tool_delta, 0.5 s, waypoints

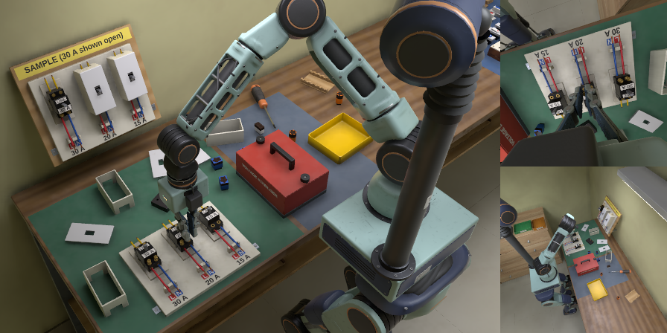R -139 1032 800, 0 100 0, -79 0 -62, 7. Base. Camera 1920, 0 71 70, 100 -1 0

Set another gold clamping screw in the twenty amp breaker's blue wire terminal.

R500500505500500500493 B500500500
